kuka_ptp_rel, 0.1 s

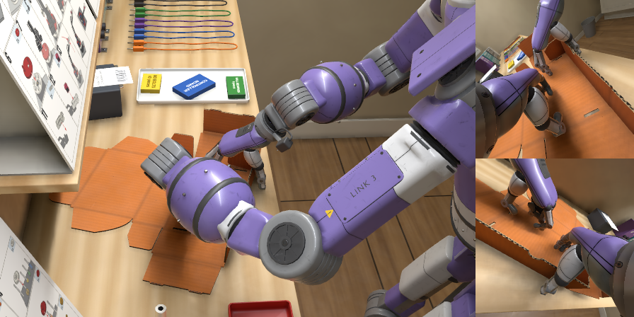R joints 40 27 -55 113 2 -82 58, 420 -54 18, -2 -1 -100, 100 2 -2, 87, tips 15 -5 124, 21 96 126, 4 99 125, -12 99 122. L joints 57 26 -49 78 74 -67 -58, 477 55 12, 0 0 -100, -7 100 0, 28, tips 17 -16 107, 16 -75 110, 6 -44 74, -10 -40 66. Torso joints 481. Base. Camera 176 978 909, 18 -76 -62, -97 -26 4

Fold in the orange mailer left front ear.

R: PTP_REL {A1 0.00, A2 -0.04, A3 -0.02, A4 -0.08, A5 -0.01, A6 0.03, A7 0.00}
R: GRIP(72.8)
L: PTP_REL {A1 -1.59, A2 2.10, A3 0.95, A4 4.90, A5 -2.07, A6 1.13, A7 5.55}
L: GRIP(23.6)
L: SET_thumb({thumb_x -0.5, thumb_y -1.6, thumb_z 0.0})
L: SET_index({index_x -0.5, index_y -2.1, index_z 0.1})
